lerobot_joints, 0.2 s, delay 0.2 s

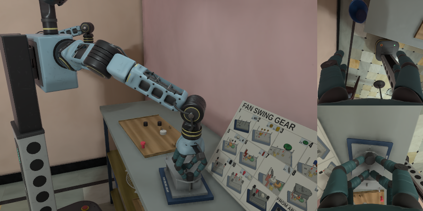R joints 33 98 -73 58 128 -65 150, 249 -701 95, 5 13 -99, -94 35 0, 22, tips 18 -19 131, 19 19 131, -19 7 127, -19 -9 127. L joints 113 89 -96 129 -78 104 -48, 342 334 298, 0 0 -100, 0 -100 0, 112, tips 19 66 131, 19 -66 131, -19 -66 131, -19 66 131. Torso joints 742. Base. Camera -240 -1246 555, 54 78 -31, 82 -57 -1
{"right_j1.pos": 33.0, "right_j2.pos": 98.4, "right_j3.pos": -73.4, "right_j4.pos": 57.8, "right_j5.pos": 128.2, "right_j6.pos": -65.4, "right_j7.pos": 149.7, "right_grip.pos": 19, "right_thumb_x.pos": 18.4, "right_thumb_y.pos": -19.2, "right_thumb_z.pos": 131.0, "right_index_x.pos": 18.6, "right_index_y.pos": 18.7, "right_index_z.pos": 131.5, "right_middle_x.pos": -18.6, "right_middle_y.pos": 7.0, "right_middle_z.pos": 127.4, "right_ring_x.pos": -18.6, "right_ring_y.pos": -8.6, "right_ring_z.pos": 127.1, "left_j1.pos": 113.5, "left_j2.pos": 88.8, "left_j3.pos": -95.5, "left_j4.pos": 129.1, "left_j5.pos": -78.0, "left_j6.pos": 103.5, "left_j7.pos": -48.3, "left_grip.pos": 100, "left_thumb_x.pos": 18.6, "left_thumb_y.pos": 66.1, "left_thumb_z.pos": 131.1, "left_index_x.pos": 18.6, "left_index_y.pos": -66.0, "left_index_z.pos": 131.1, "left_middle_x.pos": -18.6, "left_middle_y.pos": -66.0, "left_middle_z.pos": 131.1, "left_ring_x.pos": -18.6, "left_ring_y.pos": 66.1, "left_ring_z.pos": 131.0, "t1.pos": 742.0, "forward.pos": 0.0, "left.pos": 0.0, "turn_left.pos": 0.0}

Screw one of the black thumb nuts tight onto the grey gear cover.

{"right_j1.pos": 33.9, "right_j2.pos": 96.9, "right_j3.pos": -71.9, "right_j4.pos": 56.5, "right_j5.pos": 120.5, "right_j6.pos": -70.6, "right_j7.pos": 106.6, "right_grip.pos": 27, "right_thumb_x.pos": 18.4, "right_thumb_y.pos": -22.9, "right_thumb_z.pos": 130.8, "right_index_x.pos": 18.6, "right_index_y.pos": 23.7, "right_index_z.pos": 130.6, "right_middle_x.pos": -18.6, "right_middle_y.pos": 21.4, "right_middle_z.pos": 130.6, "right_ring_x.pos": -18.6, "right_ring_y.pos": -22.0, "right_ring_z.pos": 130.2, "left_j1.pos": 113.5, "left_j2.pos": 88.7, "left_j3.pos": -95.5, "left_j4.pos": 129.0, "left_j5.pos": -78.0, "left_j6.pos": 103.5, "left_j7.pos": -48.3, "left_grip.pos": 100, "left_thumb_x.pos": 18.6, "left_thumb_y.pos": 66.1, "left_thumb_z.pos": 131.1, "left_index_x.pos": 18.6, "left_index_y.pos": -66.0, "left_index_z.pos": 131.1, "left_middle_x.pos": -18.6, "left_middle_y.pos": -66.0, "left_middle_z.pos": 131.1, "left_ring_x.pos": -18.6, "left_ring_y.pos": 66.1, "left_ring_z.pos": 131.0, "t1.pos": 742.0, "forward.pos": 0.0, "left.pos": 0.0, "turn_left.pos": 0.0}
